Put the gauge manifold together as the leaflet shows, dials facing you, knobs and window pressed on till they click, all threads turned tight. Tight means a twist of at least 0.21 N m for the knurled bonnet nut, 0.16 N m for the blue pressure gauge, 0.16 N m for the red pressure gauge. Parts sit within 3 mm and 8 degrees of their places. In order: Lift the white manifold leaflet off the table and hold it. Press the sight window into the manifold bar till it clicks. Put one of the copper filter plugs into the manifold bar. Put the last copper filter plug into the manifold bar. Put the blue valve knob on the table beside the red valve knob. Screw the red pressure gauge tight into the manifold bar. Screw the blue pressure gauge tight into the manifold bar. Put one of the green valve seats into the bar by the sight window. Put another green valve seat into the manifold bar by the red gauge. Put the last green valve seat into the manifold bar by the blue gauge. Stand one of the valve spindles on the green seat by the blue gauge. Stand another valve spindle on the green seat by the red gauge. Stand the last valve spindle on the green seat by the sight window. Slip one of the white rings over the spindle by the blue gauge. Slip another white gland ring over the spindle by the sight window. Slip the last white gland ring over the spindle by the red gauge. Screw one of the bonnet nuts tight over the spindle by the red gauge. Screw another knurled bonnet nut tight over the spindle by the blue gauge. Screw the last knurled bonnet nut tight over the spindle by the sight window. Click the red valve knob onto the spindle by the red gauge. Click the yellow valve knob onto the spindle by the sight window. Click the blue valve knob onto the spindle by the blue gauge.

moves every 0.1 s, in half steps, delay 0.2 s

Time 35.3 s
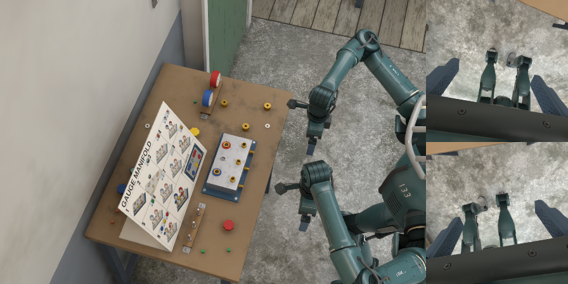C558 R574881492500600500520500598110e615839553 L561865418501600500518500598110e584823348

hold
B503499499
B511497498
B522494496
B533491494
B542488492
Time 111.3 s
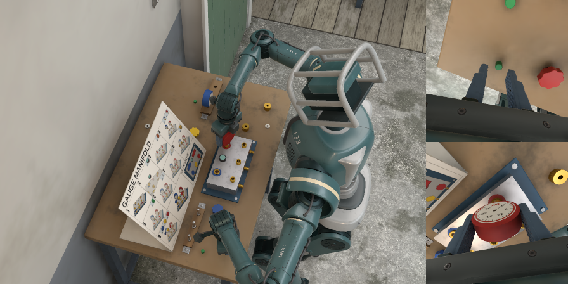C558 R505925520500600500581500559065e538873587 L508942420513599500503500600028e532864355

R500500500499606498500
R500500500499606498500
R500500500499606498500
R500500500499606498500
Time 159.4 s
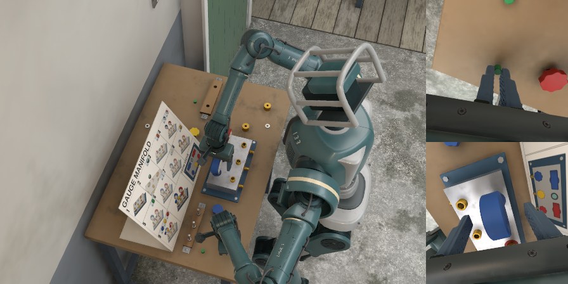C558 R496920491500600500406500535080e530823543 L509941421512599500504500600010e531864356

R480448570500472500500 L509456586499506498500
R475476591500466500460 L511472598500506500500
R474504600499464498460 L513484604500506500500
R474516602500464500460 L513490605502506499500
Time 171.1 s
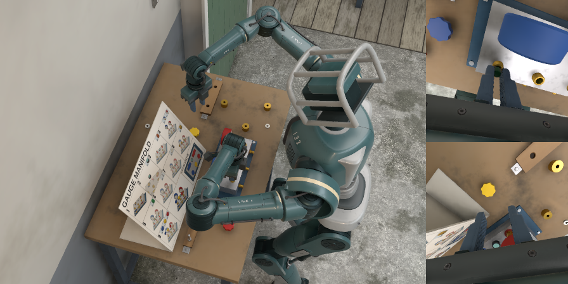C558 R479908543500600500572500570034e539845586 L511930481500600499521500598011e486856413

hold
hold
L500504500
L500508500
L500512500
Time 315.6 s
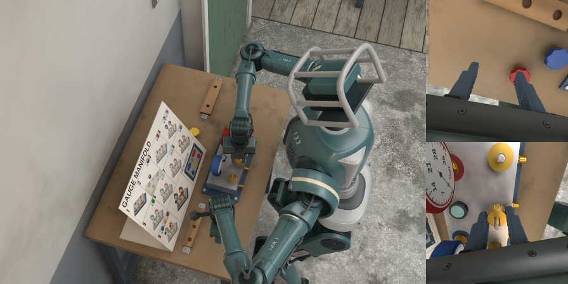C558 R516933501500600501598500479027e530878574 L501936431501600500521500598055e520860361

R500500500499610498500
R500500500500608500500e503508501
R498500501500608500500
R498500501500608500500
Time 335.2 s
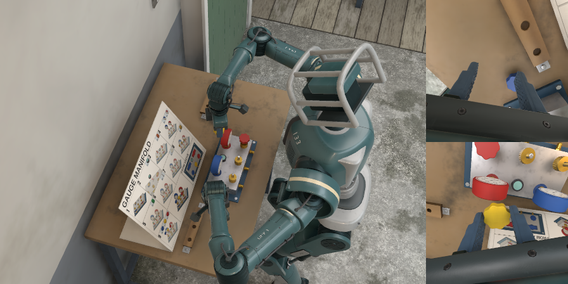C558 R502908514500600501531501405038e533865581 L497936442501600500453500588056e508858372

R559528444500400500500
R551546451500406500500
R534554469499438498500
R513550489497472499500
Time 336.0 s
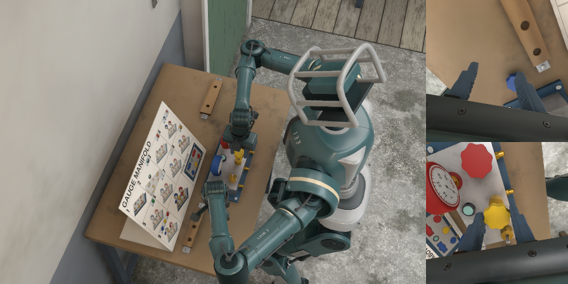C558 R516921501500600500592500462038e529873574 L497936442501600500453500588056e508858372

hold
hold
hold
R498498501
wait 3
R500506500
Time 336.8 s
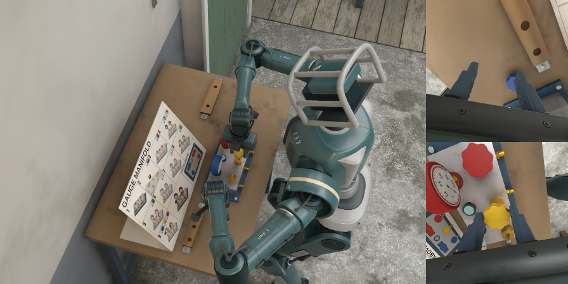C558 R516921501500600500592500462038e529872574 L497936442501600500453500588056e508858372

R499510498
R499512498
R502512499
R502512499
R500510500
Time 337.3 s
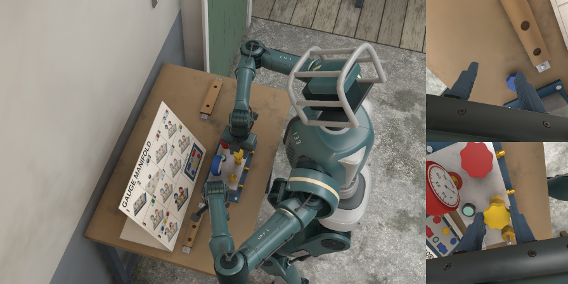C558 R515923501500600500592500462038e529874574 L497936442501600500453500588056e508858372

hold
hold
hold
R500504500
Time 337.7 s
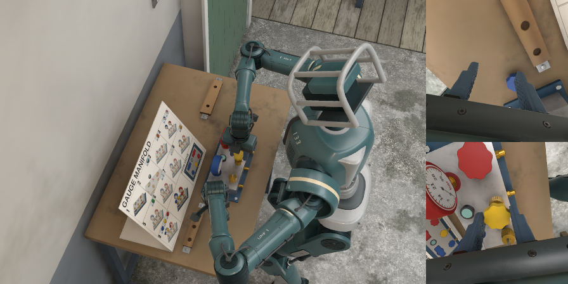C558 R516925501500600500592500462038e529874574 L497936442501600500453500588056e508858372

R500510500
R500512500
R500516500
R500516500
hold
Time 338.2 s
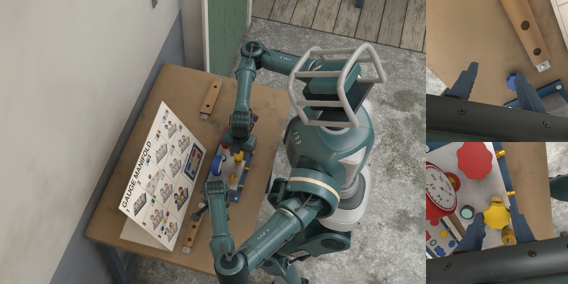C558 R516925501500600500592500462038e529874574 L497936442501600500453500588056e508858372

R500510500
R500506500
R500500500
R500496500
hold
L500500500
hold
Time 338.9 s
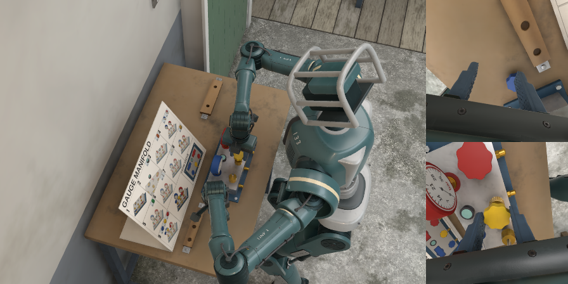C558 R516925501500600500592500461038e529874574 L497936442501600500453500588056e508858372

hold
R500496500500498500510
hold
R500496500500500500500
hold
R501488502500498500500 L501504508
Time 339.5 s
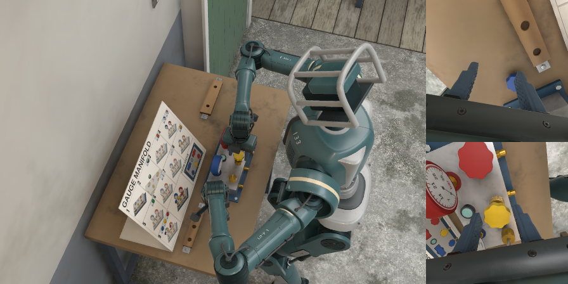C558 R516924501500600500592500462048e529874574 L497936442501600500453500588056e508858372

R502468506500494500500 L503506522
R508454523500484500500 L505510539e466492537
R516448552500470500500 L508516552
R522456575500460500540 L508516554
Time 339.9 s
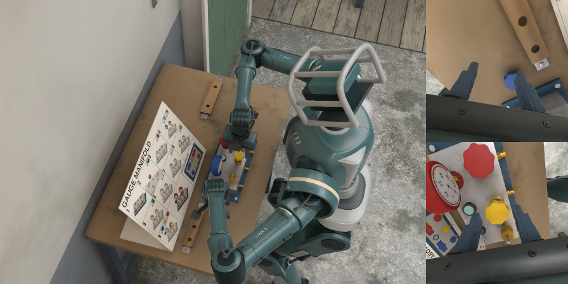C558 R516918502500600500595501467048e530871576 L497937447501600500453500588056e503858376

R523468585500454500540 L507514544
R526478588502452499540 L505508528
R528484592502452499540
R528486592500452500540 L501500502
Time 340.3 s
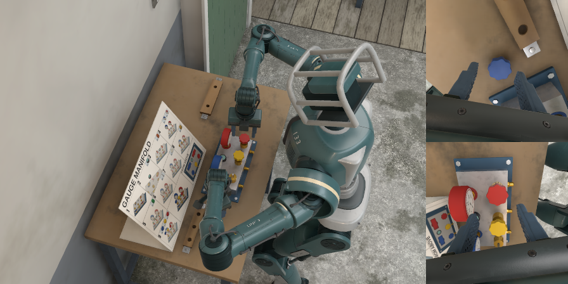C558 R521911520499600500600501499068e541867591 L499940456501600500453501588056e496859386

R528488592500452500533
R528488592502452499500
R528488592502452499500
R528490592502450499500
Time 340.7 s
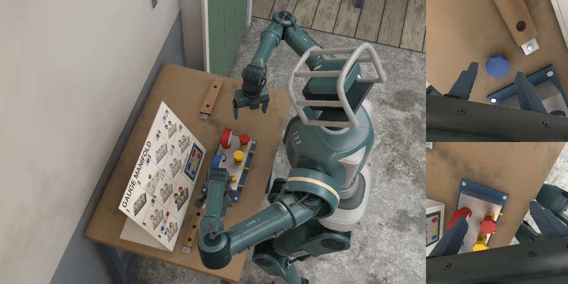C558 R527908540499600500594501534104e561866605 L499940456501600500453500588056e496859386

R527492590501450497500
R523498579502458499500
R515510556500470500500
R509514531500482500500
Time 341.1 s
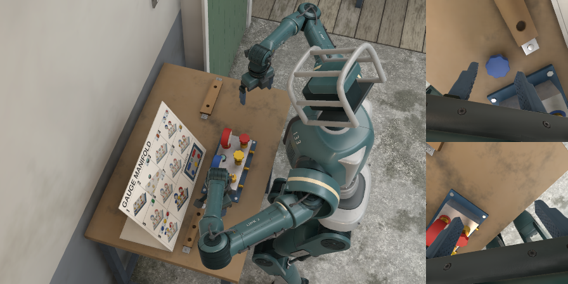C558 R533906559500600500577500564110e583865613 L499940456501600500453500588056e496859386

R503508514
hold
hold
L498520501
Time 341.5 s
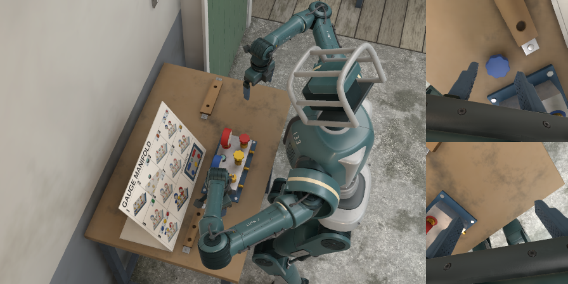C558 R534908563500600500571500570110e589866613 L499940456501600500453500588056e496859386

L496536499
L497530499
L500514500
hold
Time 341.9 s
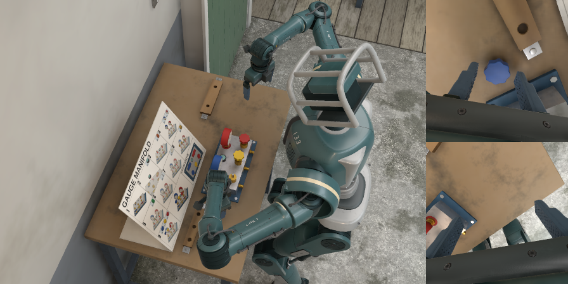C558 R534908563500600500572500570110e589866613 L498945456501600500453500588056e496861387

L500502500
L500500500500500500460
L500500500500500500460
L500500500500500500460
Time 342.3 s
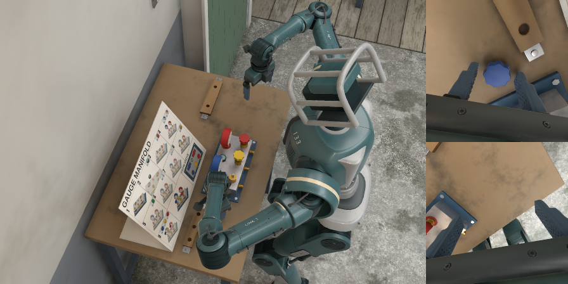C558 R534908563500600500572500570110e589866613 L498946456501600500453500588054e496861387

L500500500500500500460
L500500500500500500490
L500500500500500500490
L500500500500500500490
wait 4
L500474500
L501446502
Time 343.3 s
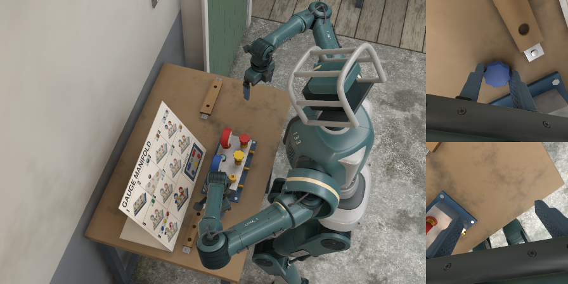C558 R534908563500600500572500570110e589866613 L498946456501600500453500588038e496861387

L505418509500502500500
L512404521e501450508
Re500492500 L524410545500504500500e487448534
L536428568500506500500e473456562
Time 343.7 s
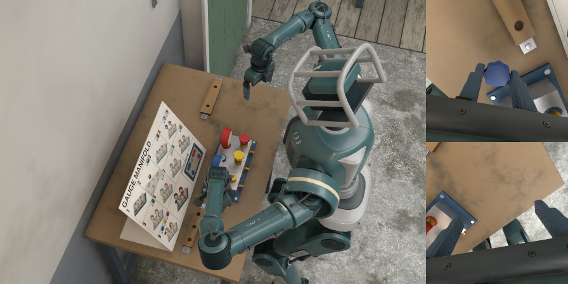C558 R534908563500600500572500570110e589866613 L499933457501600500454500589038e497854386

L545456586500506500500e463468595
L546478590499506498500e465478605
L538500573502506499500
L525514548502504499500
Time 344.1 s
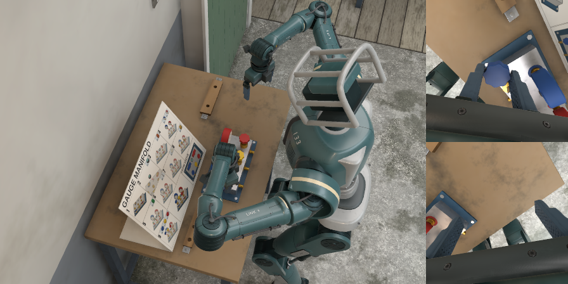C558 R534908563500600500572500570110e589865613 L507920472500600500457500590038e490846405

L512512521
hold
L500500500
hold
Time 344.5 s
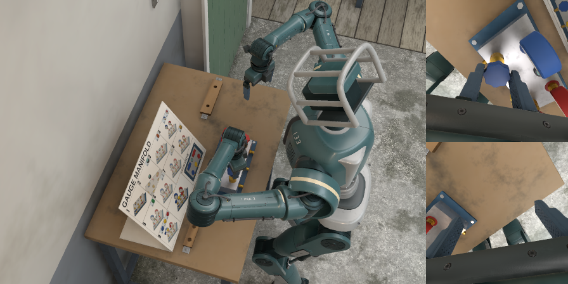C558 R534908563500600500572500570110e589865613 L511921481501600500459500591038e488847412

L500502500
L500506500
L500510500
L500510500
L500512500
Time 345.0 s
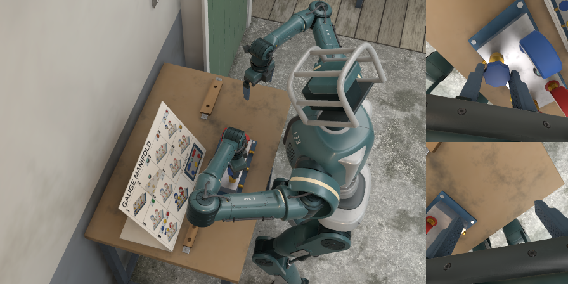C558 R534908563500600500572500570110e589865613 L511922481501600500459500591038e488848413

L501512502
L501510502
L500506500
hold
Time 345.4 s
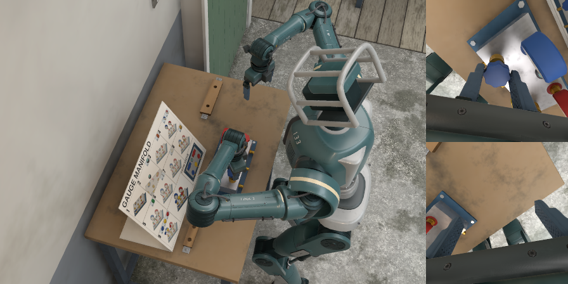C558 R534908563500600500572500570110e589865613 L511925481501600500459500591038e487849413

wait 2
L500504500
L500508500
L500512500
L500516500
L500516500
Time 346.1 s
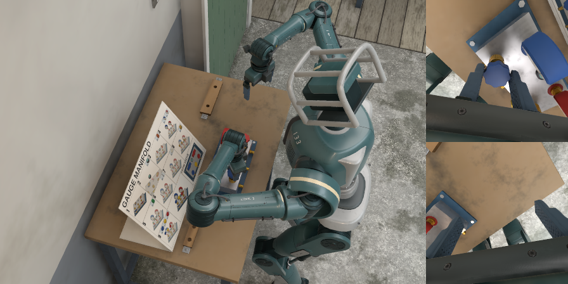C558 R535908563500600500572500570110e589865613 L511925481500600500459500591038e487850413

hold
L500510500
L500506500
L500500500
L500496500
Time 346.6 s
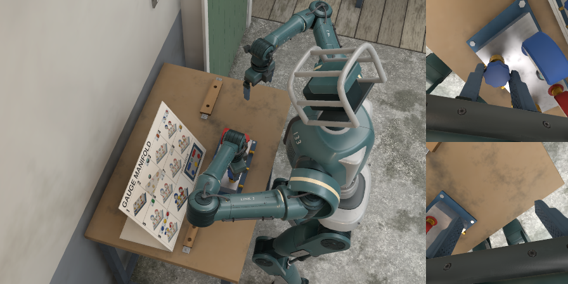C558 R535908563500600500572500570110e589865613 L511925481501600500459500591038e487850413

hold
hold
L500496500500500500510
hold
L500496500
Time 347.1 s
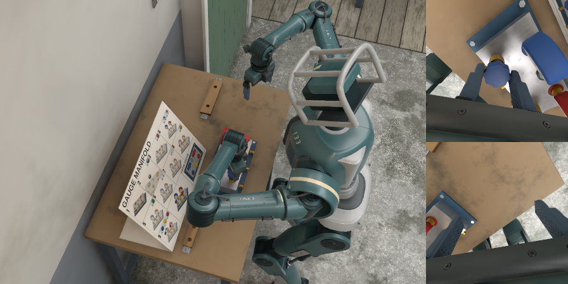C558 R534908563500600500572500570110e589865613 L511925481501600500459500591039e487850413

hold
L499490498
L498472494500502500500
L493458475500504500500
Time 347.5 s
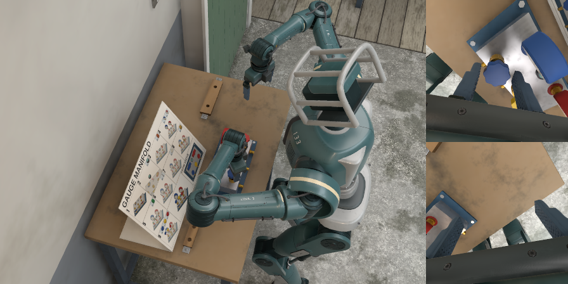C558 R534908563500600500572500570110e589865613 L511925481501600500459500591048e487849413

L483456446500508500500
L476458426500512500540e534484408
L476462419500514500540e542488403
L476466419500512500540e547500405
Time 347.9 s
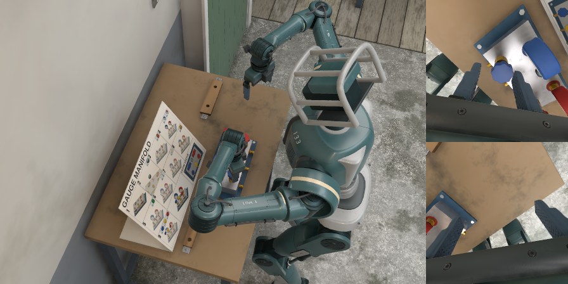C558 R534908563500600500572500570110e589865613 L509916473501600500463500593049e492845399

L474466418498512501540e552506406
L473468416497512499538e556514413
L472470414497512499500e562516417
L477482428498512501500
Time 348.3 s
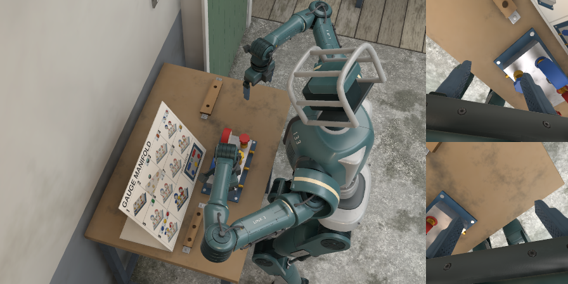C558 R534908563500600500572500570110e589865613 L503908456500600501472499596085e504846379

L484498448498508501500
L491508469498504501500
hold
hold
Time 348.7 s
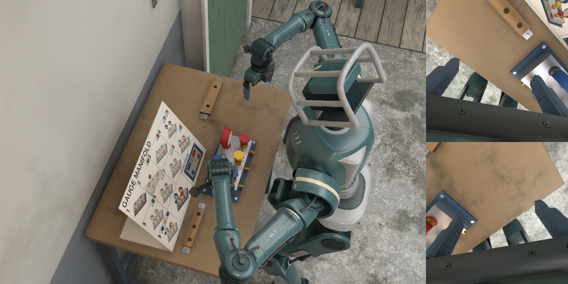C558 R534908563500600500572500570110e589865613 L500906443501600500479500598110e513850368

hold
hold
hold
hold
